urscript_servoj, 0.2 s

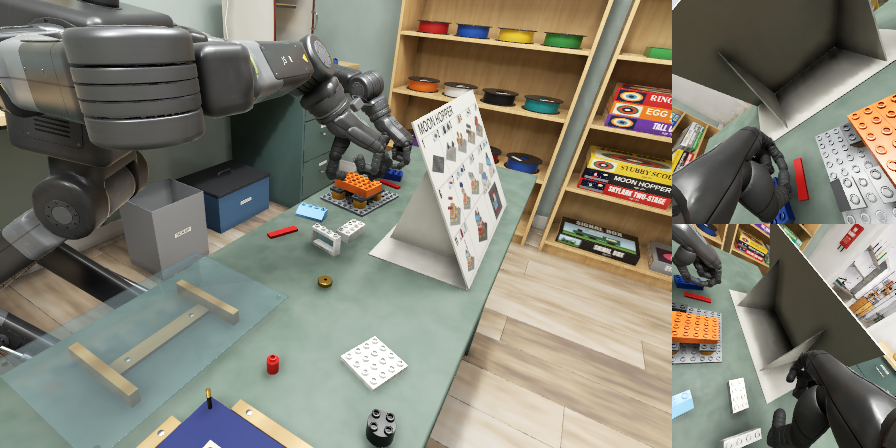R joints 107 42 -94 114 62 -71 67, 532 -101 897, 1 -1 -100, 98 20 0, 24, tips 17 19 106, 16 74 108, 6 43 74, -10 40 66, -22 39 59. L joints 89 46 -85 84 72 -51 18, 642 226 806, 0 0 -100, -91 41 0, 0, tips 17 -39 106, 19 -51 108, 7 -44 69, -10 -40 62, -21 -40 56. Torso joints 190. Base. Camera 492 -760 1173, 1 87 -49, 100 3 8
servoj([1.8708, 0.7273, -1.6491, 1.9925, 1.0772, -1.2433, 1.1674]) # right
rq_move(190) # right
set_thumb([0.017, 0.019, 0.106]) # right
set_index([0.016, 0.074, 0.108]) # right
set_middle([0.006, 0.043, 0.074]) # right
set_ring([-0.010, 0.040, 0.066]) # right
set_little([-0.022, 0.039, 0.059]) # right
servoj([1.5520, 0.8052, -1.4813, 1.4692, 1.2622, -0.8939, 0.3062]) # left
rq_move(255) # left
set_thumb([0.017, -0.039, 0.106]) # left
set_index([0.019, -0.051, 0.108]) # left
set_middle([0.007, -0.044, 0.069]) # left
set_ring([-0.010, -0.040, 0.062]) # left
set_little([-0.021, -0.040, 0.056]) # left
set_torso([0.190])
set_base([0.000, 0.000, 0.0000])

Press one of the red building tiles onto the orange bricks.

set_thumb([0.016, 0.019, 0.107]) # right
set_index([0.016, 0.075, 0.108]) # right
set_middle([0.006, 0.043, 0.073]) # right
set_ring([-0.010, 0.041, 0.066]) # right
set_little([-0.021, 0.039, 0.058]) # right
servoj([1.5511, 0.8044, -1.4808, 1.4669, 1.2663, -0.8943, 0.3029]) # left
set_thumb([0.018, -0.042, 0.105]) # left
set_index([0.019, -0.050, 0.107]) # left
set_middle([0.007, -0.044, 0.068]) # left
set_ring([-0.010, -0.041, 0.061]) # left
